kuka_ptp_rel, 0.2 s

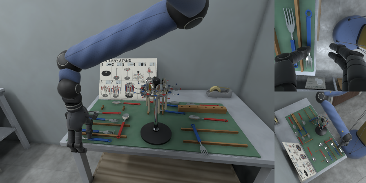R joints 70 20 -113 111 -69 -29 -1, 496 2 35, 1 0 -100, -100 -1 -1, 56, tips 0 -41 177, 15 38 178, -15 38 178. Torso joints 896. Base. Camera 76 -320 504, 88 16 -44, 15 -99 -5

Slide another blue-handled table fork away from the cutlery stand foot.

PTP_REL {A1 0.54, A2 0.01, A3 0.33, A4 0.70, A5 -0.74, A6 0.59, A7 0.80}
GRIP(52.9)
SET_thumb({thumb_x 0.0, thumb_y 0.9, thumb_z 0.0})
